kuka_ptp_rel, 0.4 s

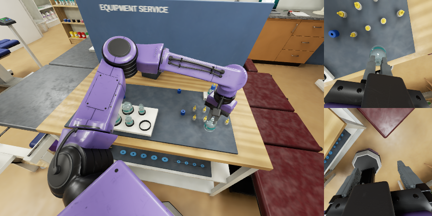R joints 136 73 66 120 -23 -127 96, 400 -300 212, 0 0 -100, -8 -100 0, 94. L joints 120 31 64 96 -38 -93 83, 510 109 127, 1 0 -100, -3 -100 0, 16. Torso joints 696. Base. Head 41 48. Camera 110 52 571, 51 44 -74, 65 -76 0

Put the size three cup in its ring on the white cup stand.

R: PTP_REL {A1 0.02, A2 -0.07, A3 0.01, A4 0.04, A5 0.03, A6 0.02, A7 0.08}
L: PTP_REL {A1 7.54, A2 18.53, A3 -4.50, A4 16.90, A5 -2.55, A6 -2.98, A7 1.57}
L: GRIP(9.2)
